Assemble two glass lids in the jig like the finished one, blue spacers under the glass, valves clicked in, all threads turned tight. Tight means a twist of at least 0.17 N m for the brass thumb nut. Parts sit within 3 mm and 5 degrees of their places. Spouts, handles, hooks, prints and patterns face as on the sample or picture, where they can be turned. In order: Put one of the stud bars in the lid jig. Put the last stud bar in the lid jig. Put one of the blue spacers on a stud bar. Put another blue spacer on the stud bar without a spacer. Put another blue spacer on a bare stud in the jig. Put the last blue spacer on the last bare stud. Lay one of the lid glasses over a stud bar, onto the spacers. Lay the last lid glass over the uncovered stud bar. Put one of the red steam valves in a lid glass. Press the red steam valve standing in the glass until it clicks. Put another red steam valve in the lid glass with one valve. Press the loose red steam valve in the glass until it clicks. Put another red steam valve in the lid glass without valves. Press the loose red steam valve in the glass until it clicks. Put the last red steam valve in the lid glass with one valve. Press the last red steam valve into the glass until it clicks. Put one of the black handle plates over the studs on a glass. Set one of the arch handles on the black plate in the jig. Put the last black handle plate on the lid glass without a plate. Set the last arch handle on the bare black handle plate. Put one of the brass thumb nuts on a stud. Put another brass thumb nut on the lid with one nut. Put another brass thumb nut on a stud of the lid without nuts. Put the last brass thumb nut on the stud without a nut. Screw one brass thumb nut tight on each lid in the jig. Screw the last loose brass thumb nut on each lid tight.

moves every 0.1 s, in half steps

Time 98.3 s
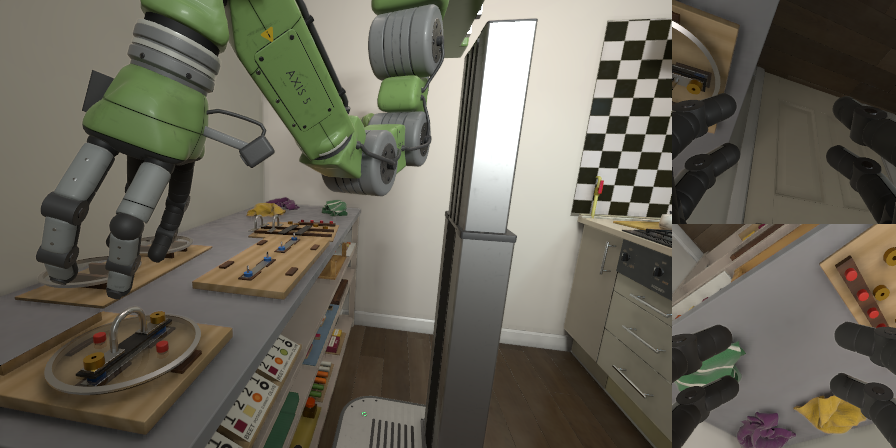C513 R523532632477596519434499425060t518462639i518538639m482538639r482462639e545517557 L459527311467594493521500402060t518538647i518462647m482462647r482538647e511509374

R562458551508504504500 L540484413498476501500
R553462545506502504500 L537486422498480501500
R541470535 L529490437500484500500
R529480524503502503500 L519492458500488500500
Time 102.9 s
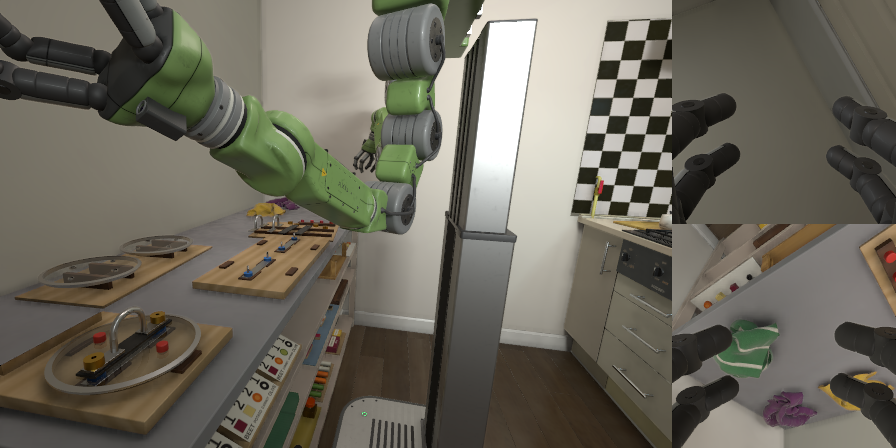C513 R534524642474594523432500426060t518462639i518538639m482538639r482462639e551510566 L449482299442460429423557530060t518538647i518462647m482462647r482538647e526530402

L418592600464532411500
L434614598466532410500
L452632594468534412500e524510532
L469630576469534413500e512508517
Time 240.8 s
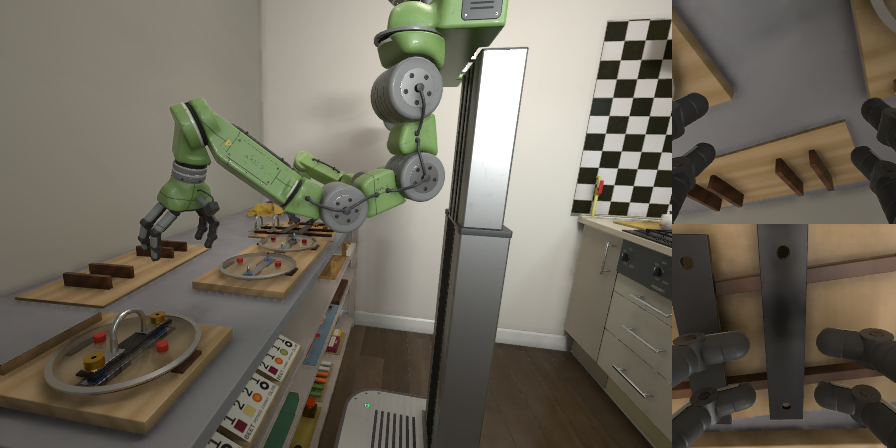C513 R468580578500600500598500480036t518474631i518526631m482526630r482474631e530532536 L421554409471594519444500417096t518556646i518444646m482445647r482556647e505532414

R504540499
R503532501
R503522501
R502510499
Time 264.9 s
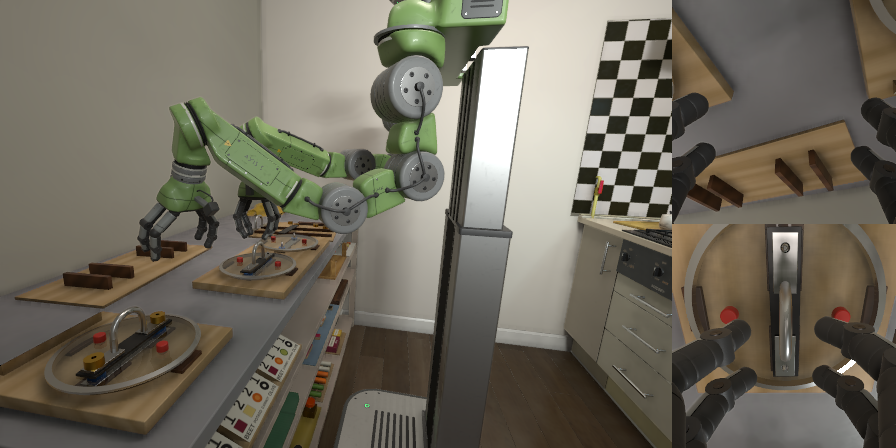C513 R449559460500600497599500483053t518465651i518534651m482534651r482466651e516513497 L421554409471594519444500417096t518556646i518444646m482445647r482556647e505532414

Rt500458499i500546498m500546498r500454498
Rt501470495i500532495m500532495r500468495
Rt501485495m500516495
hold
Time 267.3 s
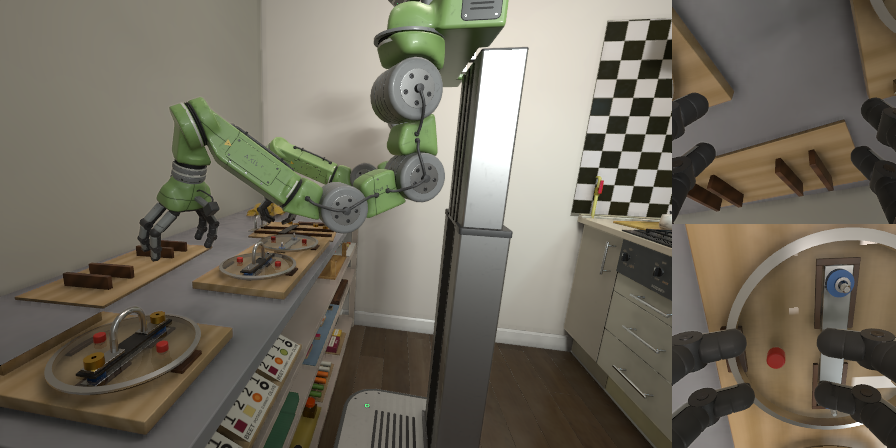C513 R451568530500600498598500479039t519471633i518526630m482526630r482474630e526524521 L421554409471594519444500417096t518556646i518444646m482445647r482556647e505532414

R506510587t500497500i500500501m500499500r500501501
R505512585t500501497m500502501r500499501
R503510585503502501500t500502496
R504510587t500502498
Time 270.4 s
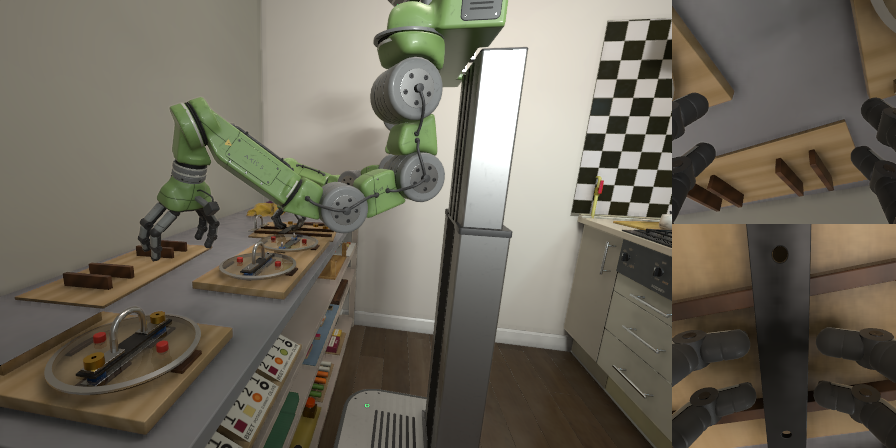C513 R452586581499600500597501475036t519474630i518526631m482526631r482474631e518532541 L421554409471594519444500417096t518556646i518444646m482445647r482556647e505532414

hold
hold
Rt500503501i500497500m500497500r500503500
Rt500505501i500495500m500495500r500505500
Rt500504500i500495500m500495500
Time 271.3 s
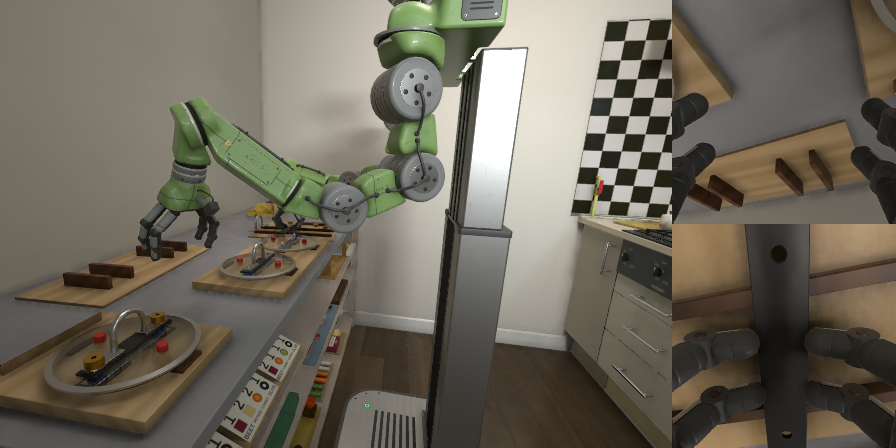C513 R452586581499600500597501475024t519479631i518519631m482520631r482480631e518532541 L422554409471594519444500417096t518556646i518444646m482445647r482556647e505532414

Rt500501498i500495497m500495497r500505497
Rt500502497i500494496m500494496r500507496
Rt500503498i500494497
Ri500493497m500493497r500508497
Rt500504498i500492496m500492496r500509496
Ri500491496m500491496r500510496
R502496499t500505498m500490496r500511496
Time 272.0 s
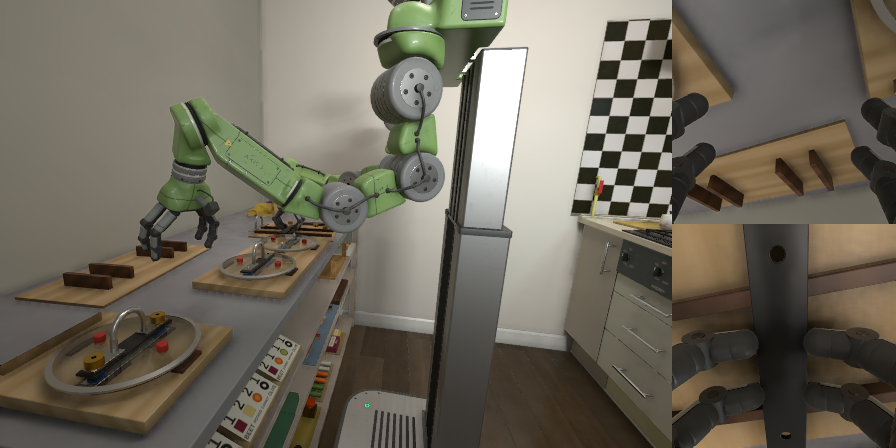C513 R452586581499600500597501475024t519478630i518519630m482520630r482479631e518532541 L421554409471594519444500417096t518556646i518444646m482445647r482556647e505532414

R502484499t500506498i500489495m500489495r500512495
R502468493
R503458472500498500500m500490495
R505456446i500490495
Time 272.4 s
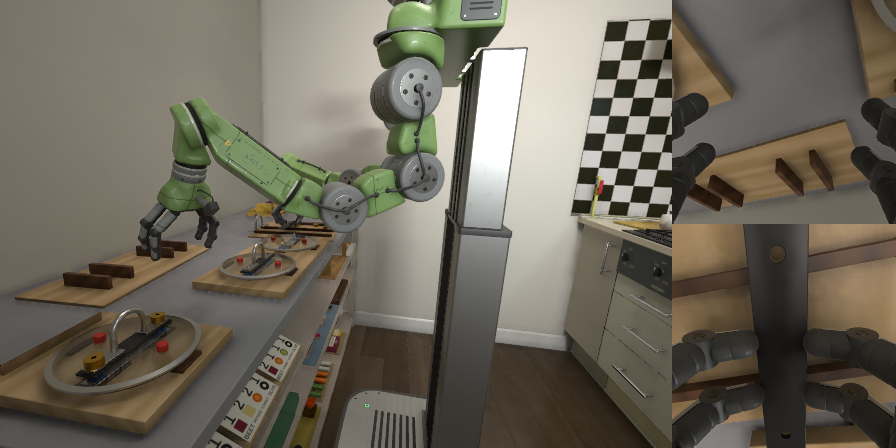C513 R452580577499600500597501476024t519479630i518519631m482519630r482479631e519530539 L421554409471594519444500417096t518556646i518444646m482445647r482556647e505532414

R504462423
R505470408497498499500
R505478401
R506482399499498498500
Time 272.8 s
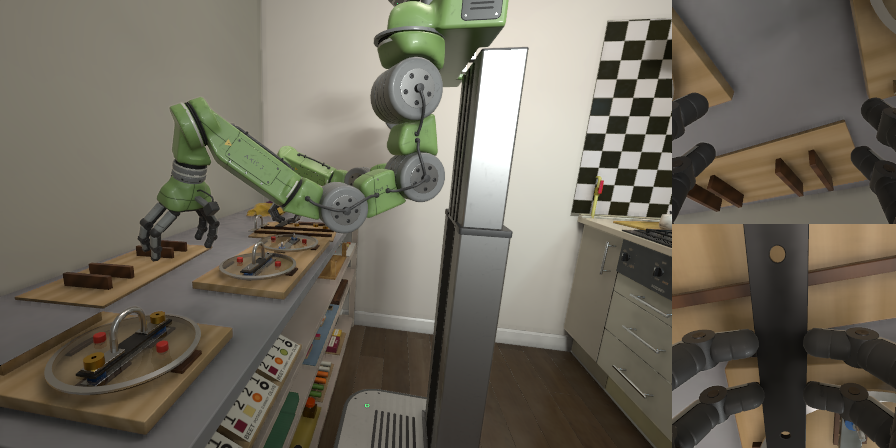C513 R453574557499600500597501477024t519479630i518519631m482519630r482479631e523528531 L422554409471594519444500417096t518556646i518444646m482445647r482556647e505532414

R506488399500498500500
R505490397498496501500
R505492397
R504494399497498499500
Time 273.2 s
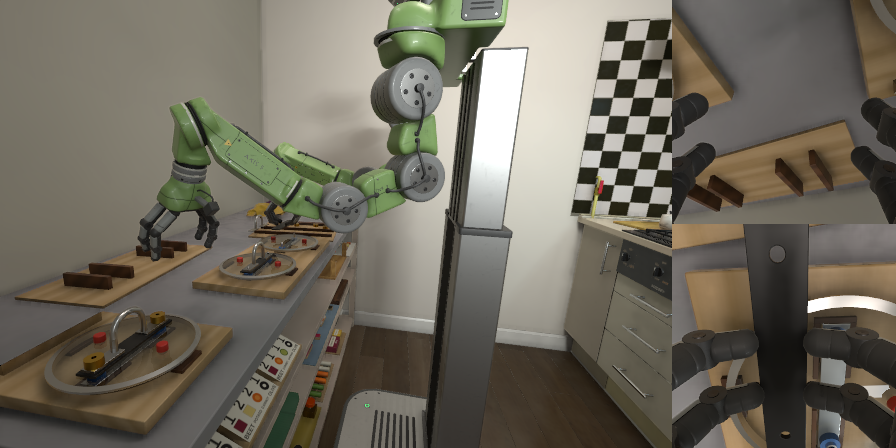C513 R454572536499600501598501479024t519479630i518519631m482519630r482479631e528527524 L422554409471594519444500417096t518556646i518444646m482445647r482556647e505532414

R505498408
R505502420497498499500
R504510442
R504518463
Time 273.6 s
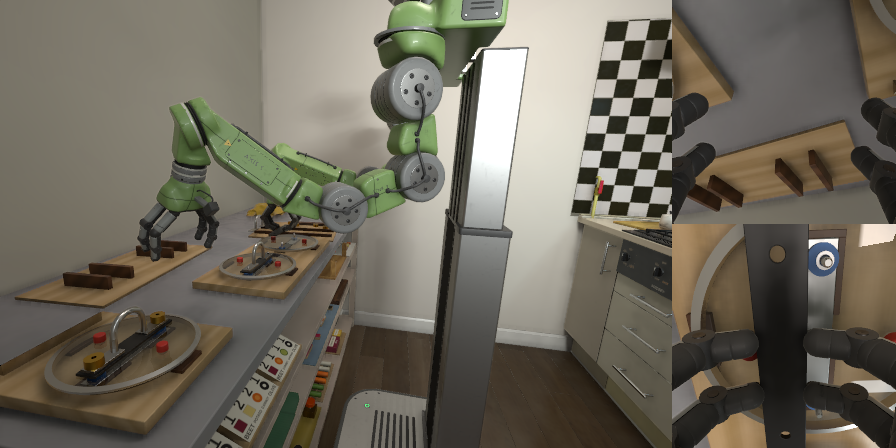C513 R455574521500600500598500480024t519479630i518519631m482519630r482479631e530527519 L421554409471594519444500417096t518556646i518444646m482445647r482556647e505532414

R503514484
hold
hold
R502498499
R504498499
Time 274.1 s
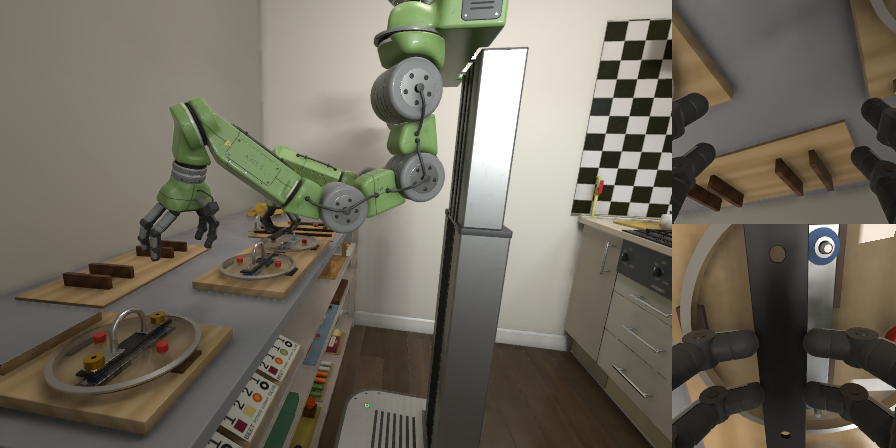C513 R455575520500600500598500480024t519479630i518519631m482519630r482479631e531528519 L421554409471594519444500417096t518556646i518444646m482445647r482556647e505532414

R514500497501500504500
R525504498502500506500
R533504497501500508500
R530504496500500506500
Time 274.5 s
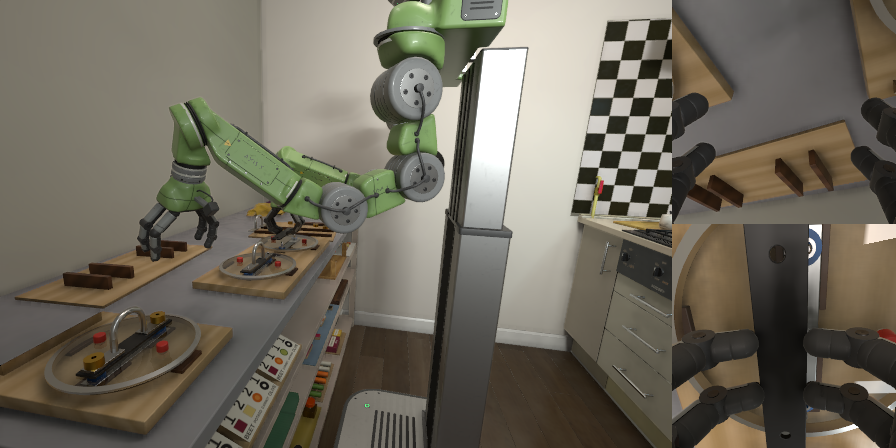C513 R458575519497600500598503480024t519479630i518519631m482519630r482479631e537530518 L421554409471594519444500417096t518556646i518444646m482445647r482556647e505532414

R522506497501500504500
R513506500
R504508501
R500510500
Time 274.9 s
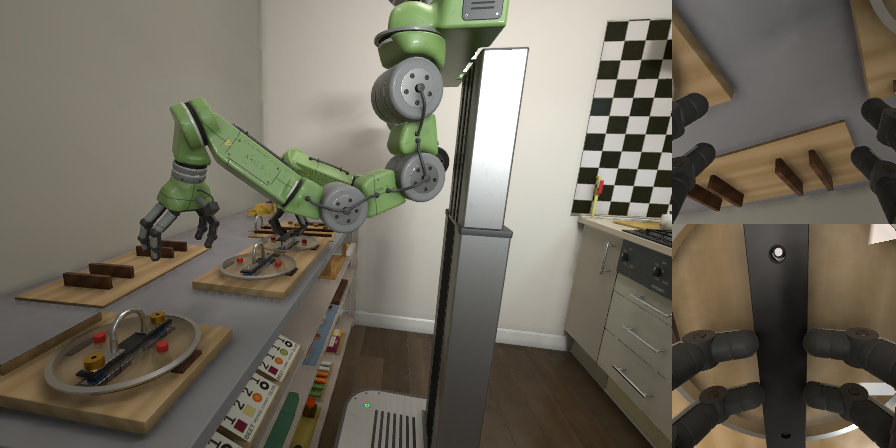C513 R461577518494600501598506480024t519479630i518519631m482519630r482479631e540531518 L421554409471594519444500417096t518556646i518444646m482445647r482556647e505532414

R500508500
R503506501
R504508501
R504510501
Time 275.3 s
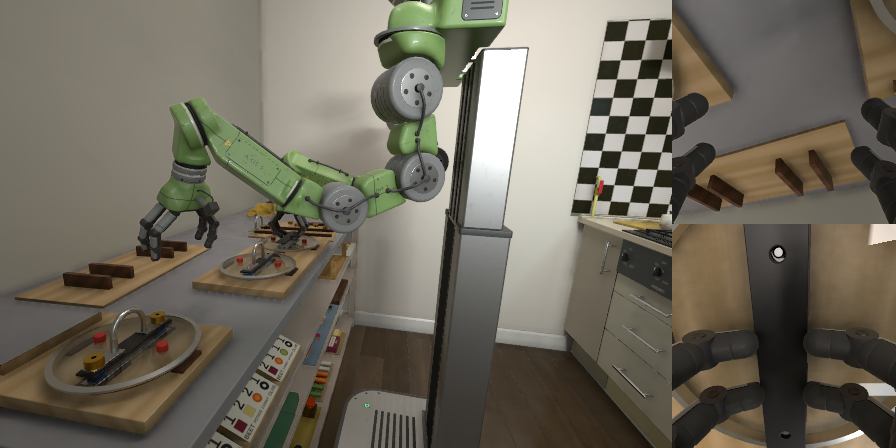C513 R461579518494600501598506480024t519479630i518519631m482519630r482479631e541532518 L422554409471594519444500417096t518556646i518444646m482445647r482556647e505532414

hold
hold
hold
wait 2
R503506501
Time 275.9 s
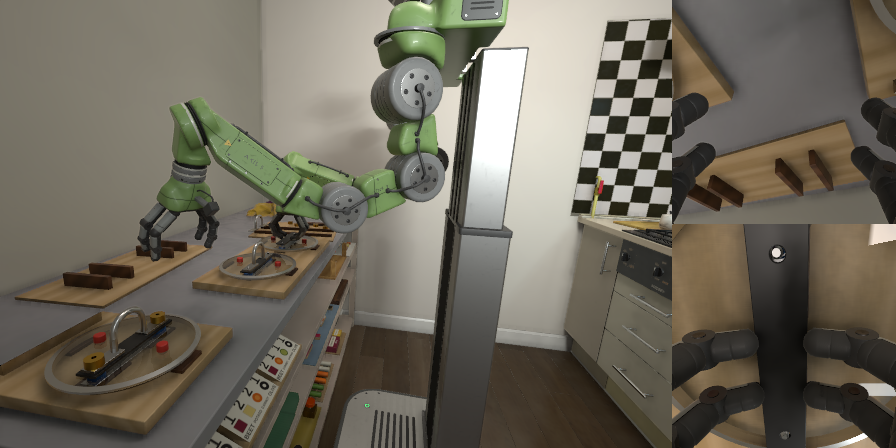C513 R461580518494600501598506480024t519479630i518519631m482519630r482479631e541532518 L421554409471594519444500417096t518556646i518444646m482445647r482556647e505532414

R501512502t500504498i500492497m500492497r500510496
Rt500502499i500497499m500497499r500503499
R502502499t500499500i500501500m500501500r500499500
Rt500498500
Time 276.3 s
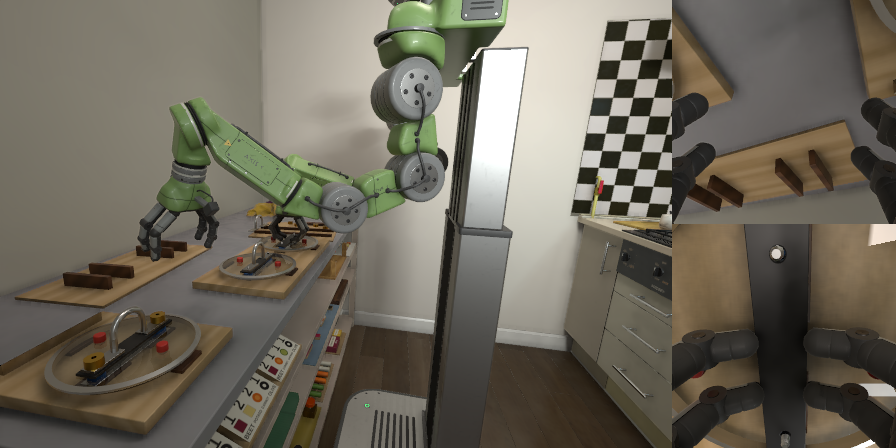C513 R461581518494600501598506480025t519478630i518519631m482519631r482479631e541533518 L421554409471594519444500417096t518556646i518444646m482445647r482556647e505532414

Rt500497500i500503500m500503500r500497500
Rt500496500i500506500m500506500r500495500
Ri500506500m500506500
hold
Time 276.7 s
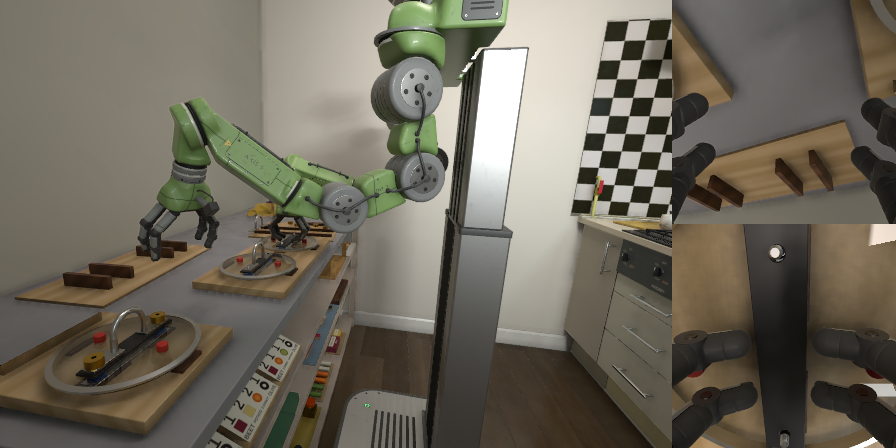C513 R461581518494600501598506480034t519474630i518525631m482525631r482475631e541533518 L421554409471594519444500417096t518556646i518444646m482445647r482556647e505532414

hold
hold
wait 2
R503478501
R503458501
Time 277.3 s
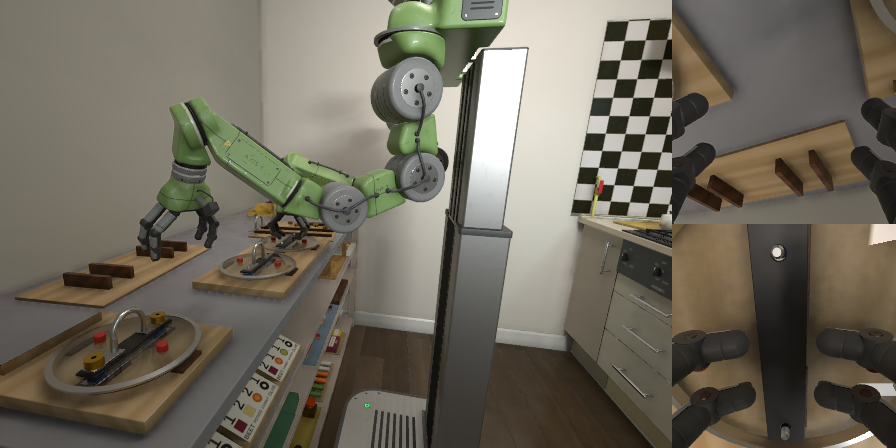C513 R461578518494600501598506480036t519474630i518526631m482526631r482474631e541532518 L421554409471594519444500417096t518556646i518444646m482445647r482556647e505532414

R503450501
R503456501
R503472501
hold
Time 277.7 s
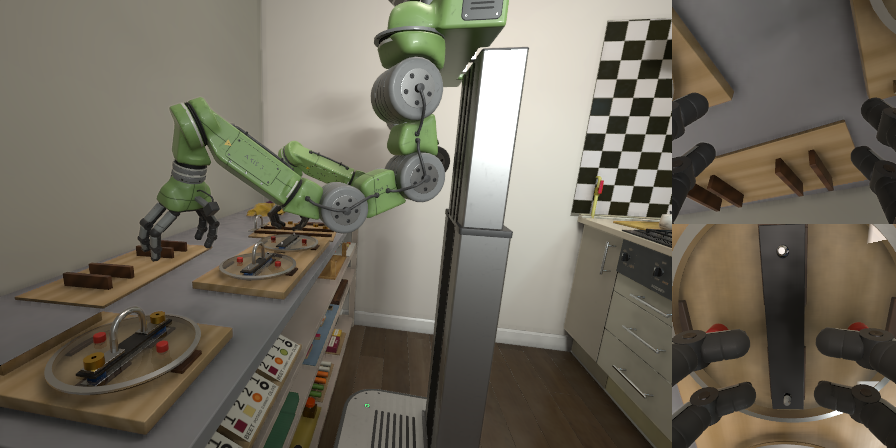C513 R462571518494600501598506480036t519474630i518526631m482526631r482474631e540528518 L422554409471594519444500417096t518556646i518444646m482445647r482556647e505532414

R502498499
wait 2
Rt500495506i500506506m500505506r500494505
Rt500483514i500520514m500520514r500480514
Rt500467516i500537516m500537516r500463516
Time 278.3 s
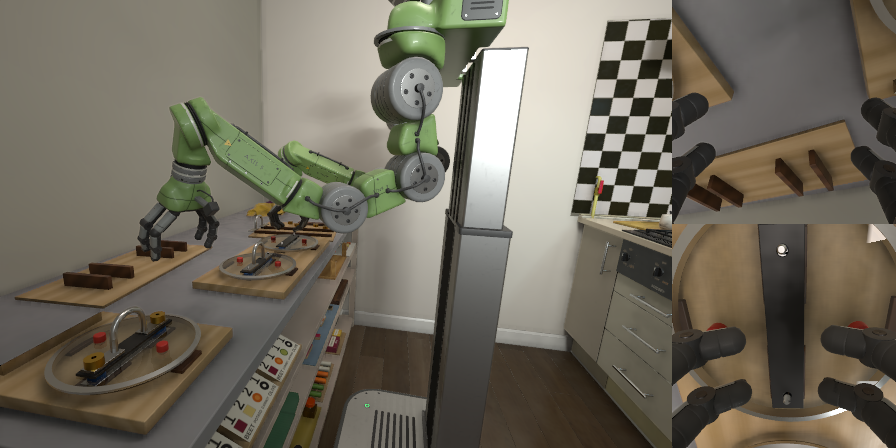C513 R461571518494600501598506480049t519468637i518533637m482533637r482467637e540528518 L421554409471594519444500417096t518556646i518444646m482445647r482556647e505532414

Rt499460510i500540510m500540510r500460510
Ri500528502
Rt500484499i500513499m500513499r500487499
Rr500496499
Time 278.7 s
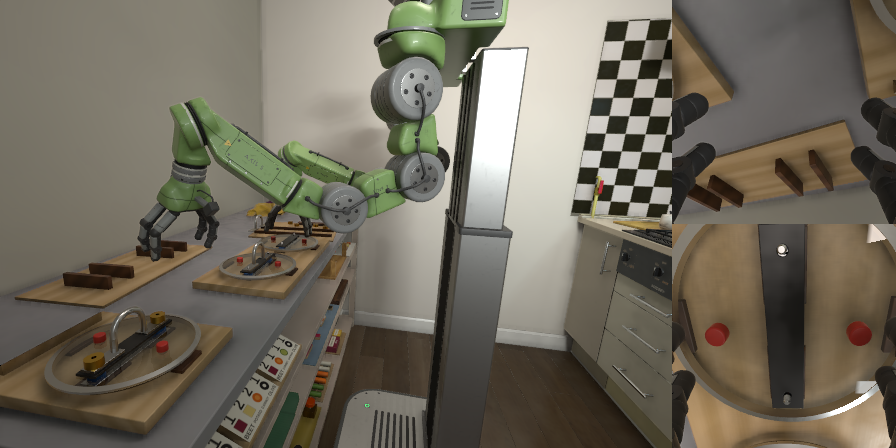C513 R461571518494600501598506480126t518428647i518572647m482573647r482427647e540528518 L421554409471594519444500417096t518556646i518444646m482445647r482556647e505532414

hold
R501498502t500504500i500497500m500498500r500502500
R498496507t500510500i500491500m500492500r500508500
R497494509t500512500i500489500m500489500r500512500
R494490513t500510499i500489499m500490499r500511499
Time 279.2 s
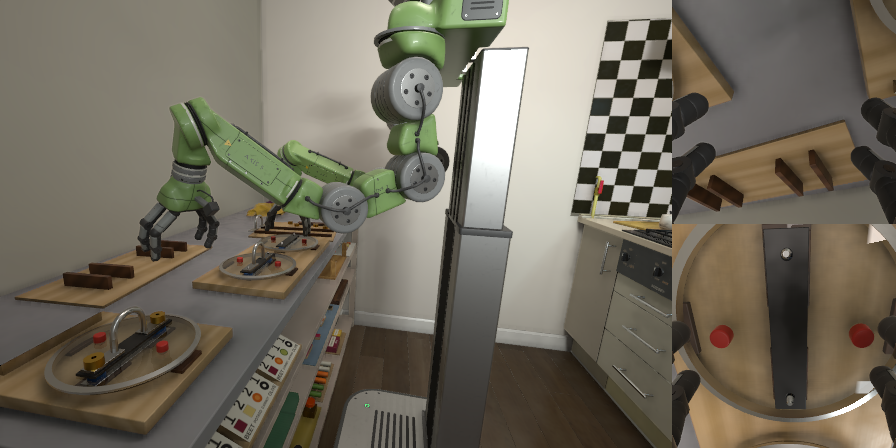C513 R461570519494600501598506480114t519435647i518565647m482566647r482434647e539528518 L421554409471594519444500417096t518556646i518444646m482445647r482556647e505532414

R492490515t500507499i500490499m500490499r500510499
R490490520t500505500i500489500m500489500r500511500
R489490523t500505500i500488500m500488500r500512500
R484490529t500506500i500487500m500488500r500512500
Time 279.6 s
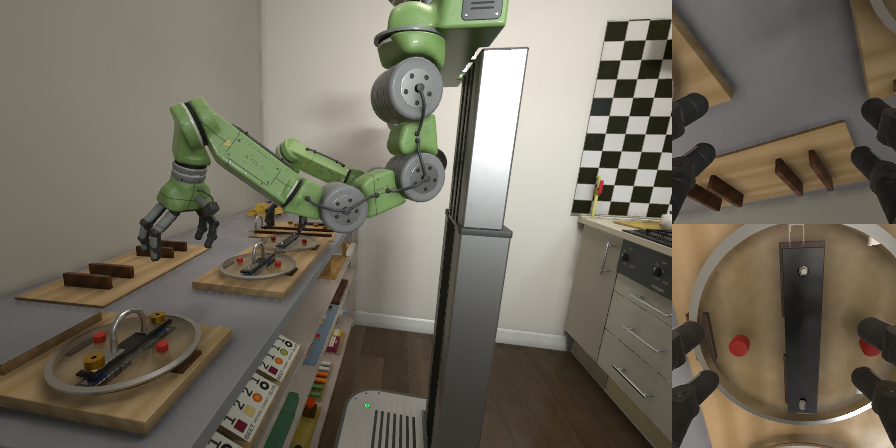C513 R458568523494600501598506480093t519443647i518552647m482553647r482448647e536527519 L421554409471594519444500417096t518556646i518444646m482445647r482556647e505532414

R482490534500500500500t500507500i500488500m500488500r500512500
R479492539t500508500i500488500m500488500r500512500
R477492539499502498500t500508500i500488500m500488500r500512500
R477492539t500509500i500488500m500488500r500512500
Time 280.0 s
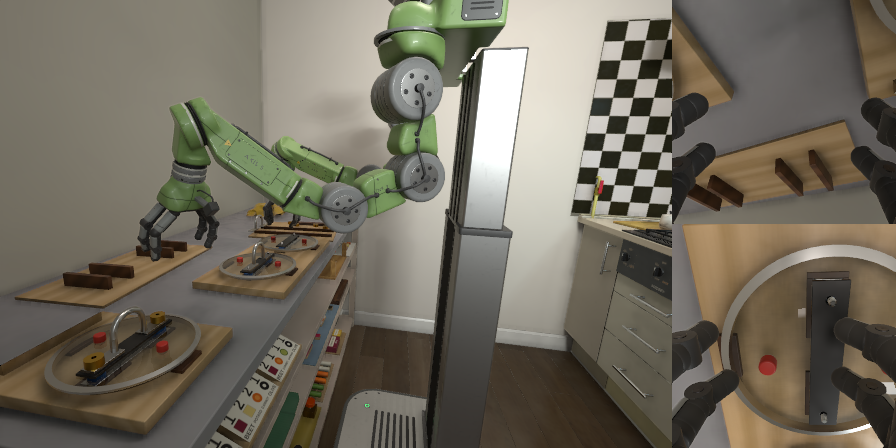C513 R453567531496600500598504480069t519453647i518538647m482539647r482462647e530525521 L421554409471594519444500417096t518556646i518444646m482445647r482556647e505532414

R478492541t500509500i500488500m500488500r500512500
R478494541t500510500i500488500m500488500r500512500
R478494541t500512500i500488500m500488500r500512500
R477494539502500499500t500512500i500495500m500495500r500505500
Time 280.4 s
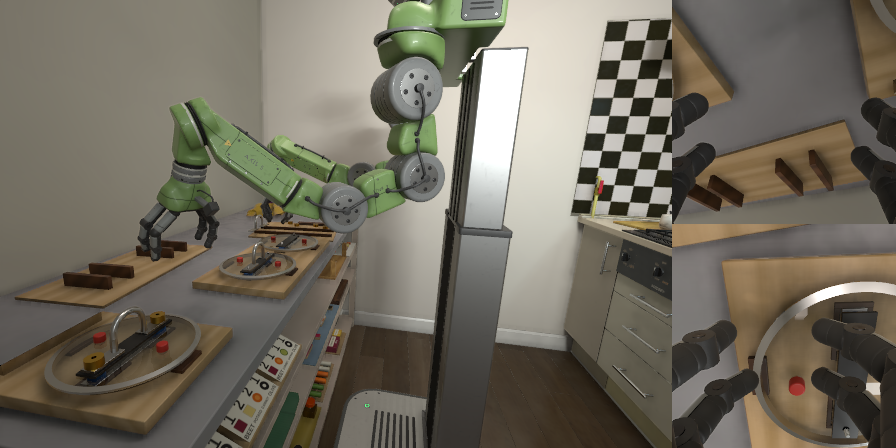C513 R448566539496600500598504479042t519465647i518524647m482525647r482476647e524524525 L421554409471594519444500417096t518556646i518444646m482445647r482556647e505532414

R475494540t500512500i500495500m500495500r500505500
R475494540500502500500t500509500i500499500m500499500r500501500
R477494539500502500500t500502499i500492498m500492498r500508498
R477492539t500502500i500499500m500498500r500501500
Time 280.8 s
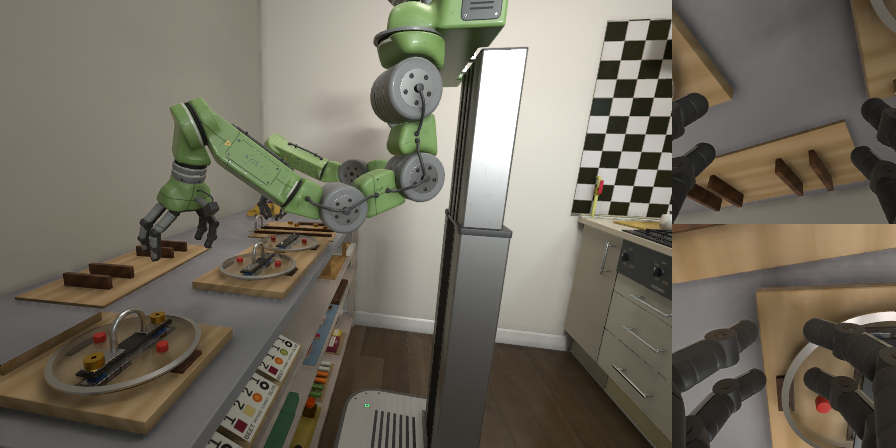C513 R443565548497600500598503478026t519477646i518519646m482520647r482480646e517521529 L421554409471594519444500417096t518556646i518444646m482445647r482556647e505532414

R478492541i500499500m500499500r500501500
R478492541500502500500t500506499i500495498m500495498r500505498
R478494541t500501500i500502500m500501500r500499500
R477494539t500501500i500499500m500498500r500501500
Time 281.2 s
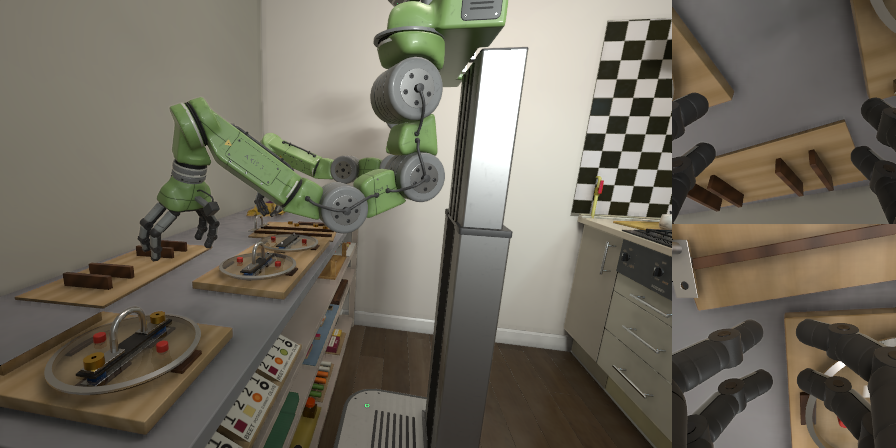C513 R437564557498600500597502478019t519480646i518515645m482516645r482484645e510519533 L421554409471594519444500417096t518556646i518444646m482445647r482556647e505532414

R477494539502500499500t500501501i500504502m500503502r500496502
R477492539i500502501m500502501
R477492539t500501500
R478492541500502500500i500501500r500499500
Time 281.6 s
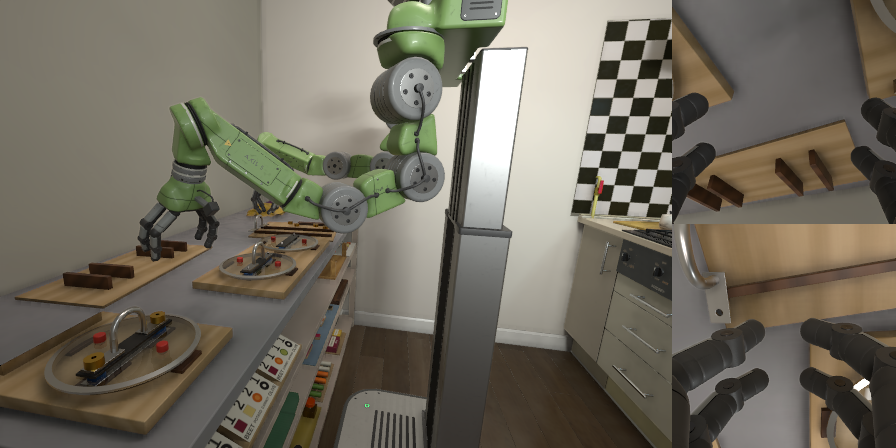C513 R432563565498600500597502478021t519481647i518519647m482518647r482481647e504515538 L421554409471594519444500417096t518556646i518444646m482445647r482556647e505532414

R477494539
R477494539
R477494539
R479496537
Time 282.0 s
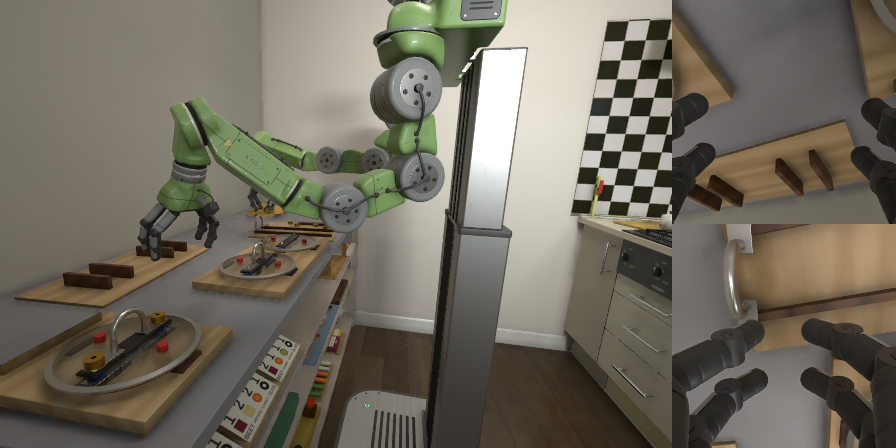C513 R426562574499600500597501477022t519481646i518519647m482519647r482481647e497511543 L421554409471594519444500417096t518556646i518444646m482445647r482556647e505532414

R481498536
R483498531500502500500
R486498526
R488498521
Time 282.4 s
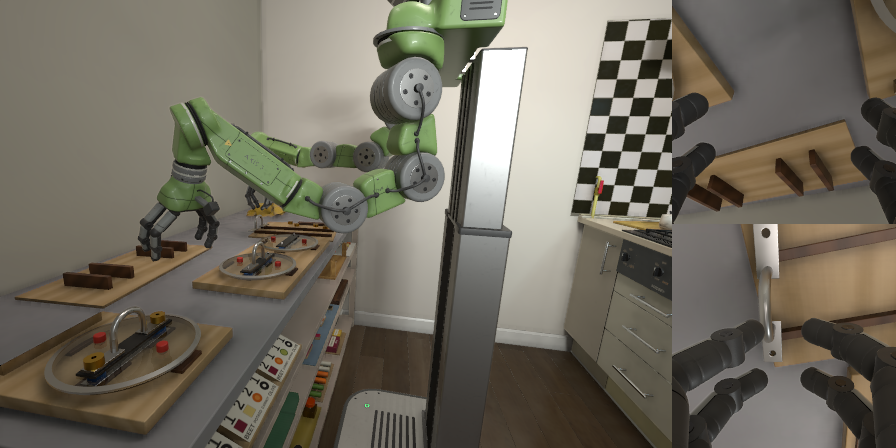C513 R422562580500600500597500476022t519481646i518519647m482519647r482481647e492506548 L421554409471594519444500417096t518556646i518444646m482445647r482556647e505532414

R493500517
R494500515502500499500
R495500510
R497500505
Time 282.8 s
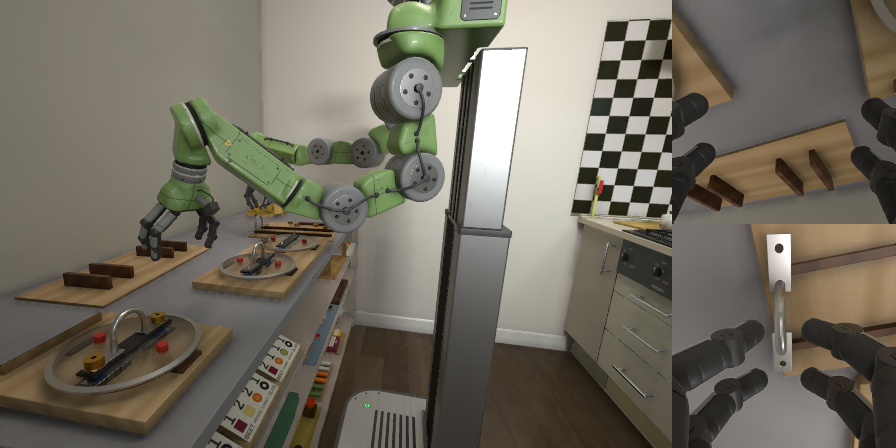C513 R420562584500600500597500476022t519481646i518519647m482519647r482481647e490504550 L422554409471594519444500417096t518556646i518444646m482445647r482556647e505532414

hold
R502498499
hold
R502500499
R502516499
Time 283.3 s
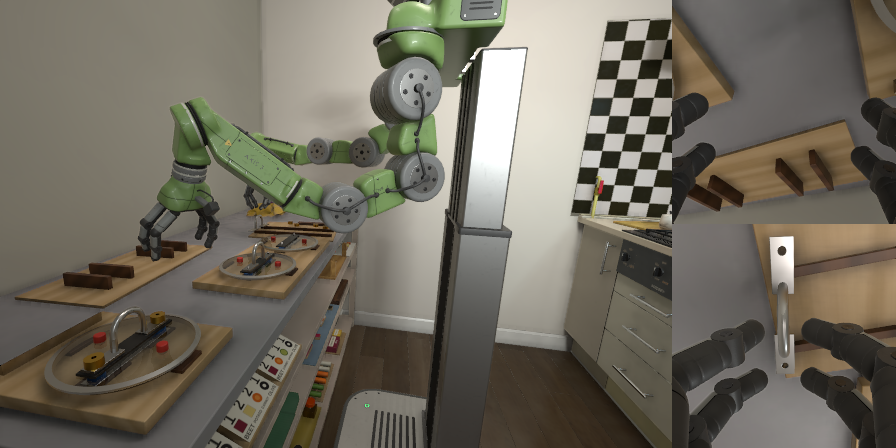C513 R420562584500600500597500476022t519481646i518519647m482519647r482481647e489504550 L422554409471594519444500417096t518556646i518444646m482445647r482556647e505532414

R501532497
R503542497
R504540499
R502530499
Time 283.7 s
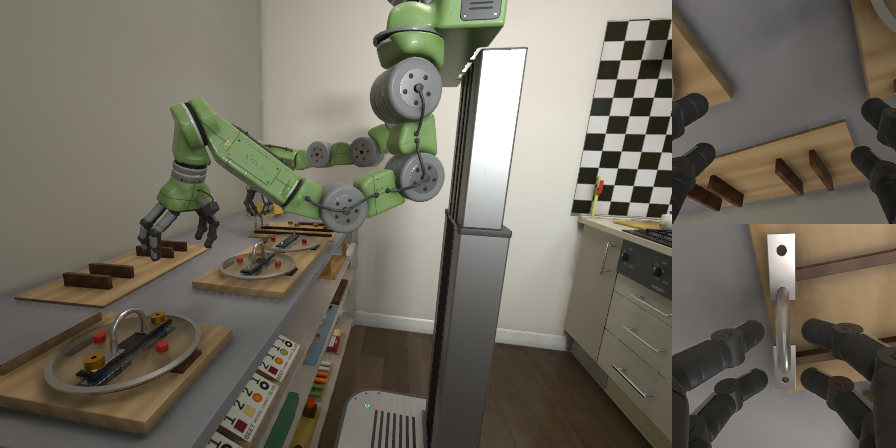C513 R420570584500600500597500476022t519481646i518519647m482519647r482481647e489507550 L421554409471594519444500417096t518556646i518444646m482445647r482556647e505532414

R502520499501500502500
hold
R504502499
hold
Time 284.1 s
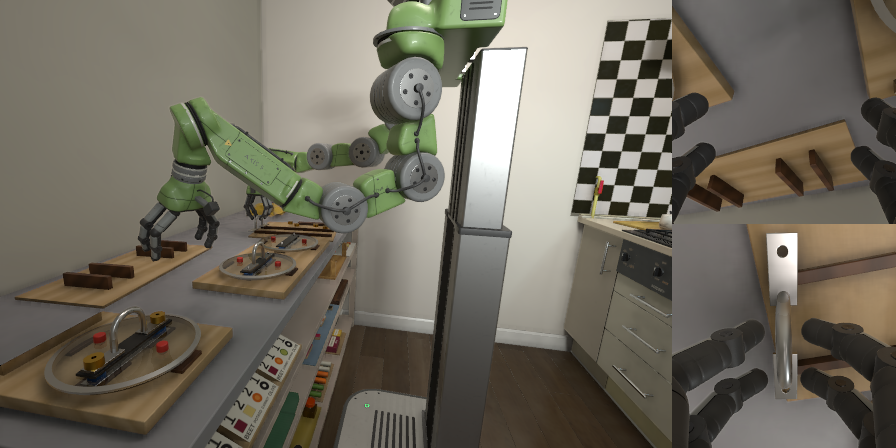C513 R420573584500600500597500476022t519481646i518519647m482519647r482481647e490509550 L422554409471594519444500417096t518556646i518444646m482445647r482556647e505532414

Rt500502500i500497500m500497500r500503500
Rt500505500i500495500m500494500r500505500
Ri500495500r500505500
Rt500505500i500495500m500494500r500505500
Rt500505500i500495500m500494500r500505500
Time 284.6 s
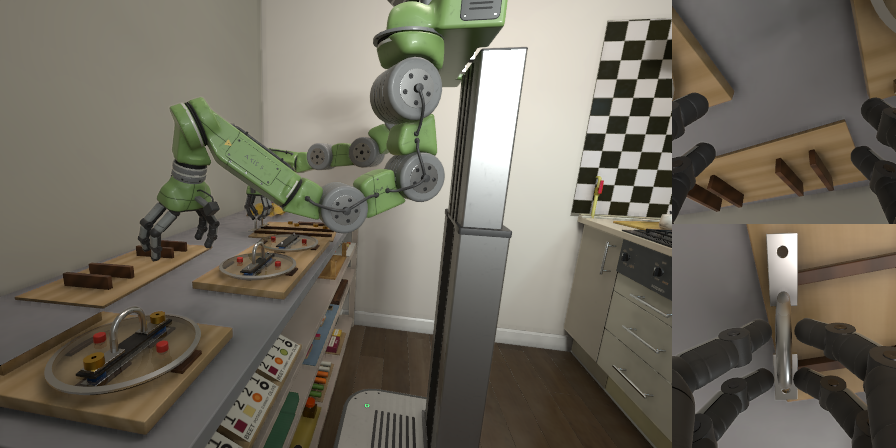C513 R420573584500600500597500476012t519486646i518514647m482513647r482485647e490509550 L421554409471594519444500417096t518556646i518444646m482445647r482556647e505532414

Ri500495500m500494500r500505500
Rt500505500i500495500m500499500r500506500
Rt500503499i500495498m500494498r500506498
Rt500509496i500485493m500484493r500515493
